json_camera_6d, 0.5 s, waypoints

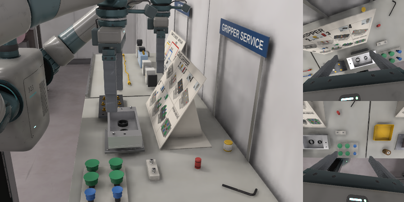R -87 -14 750, -1 92 38, 0 38 -92, 128. L 29 -132 1112, -1 92 38, 0 38 -92, 128. Base. Camera 584, 1 -92 -38
{"right": {"position": [-0.087, -0.014, 0.750], "rotation": [1.000, 0.011, 0.002, -0.003, 0.382, -0.924], "gripper": 0.128}, "left": {"position": [0.029, -0.132, 1.112], "rotation": [1.000, 0.011, 0.001, -0.003, 0.380, -0.925], "gripper": 0.128}, "base": [0.000, 0.000, 0.000]}

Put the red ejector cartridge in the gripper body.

{"right": {"position": [-0.085, -0.013, 0.750], "rotation": [1.000, 0.013, 0.002, -0.003, 0.381, -0.924], "gripper": 0.128}, "left": {"position": [0.032, -0.131, 1.112], "rotation": [1.000, 0.012, 0.002, -0.003, 0.381, -0.925], "gripper": 0.128}, "base": [-0.101, -0.012, 0.047]}
